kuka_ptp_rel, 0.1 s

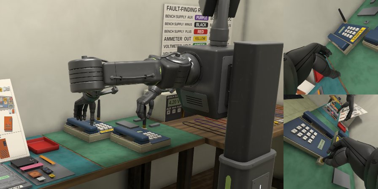R joints 90 40 -109 115 88 -35 -9, 423 -25 81, 0 2 -100, 16 99 2, 16, tips 13 25 104, 20 54 106, 5 53 105, -8 34 55, -18 33 50. L joints 106 85 -121 134 52 -53 52, 425 289 118, 0 0 -100, -99 17 0, 60, tips 12 -3 105, 17 -75 105, 4 -76 106, -11 -76 102, -22 -76 91. Torso joints 697. Base. Camera -717 1119 526, 70 -68 -21, -69 -72 5

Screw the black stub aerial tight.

R: PTP_REL {A1 -2.06, A2 -2.25, A3 3.20, A4 -4.94, A5 7.19, A6 -7.77, A7 -15.04}
R: GRIP(16.6)
L: GRIP(60.5)
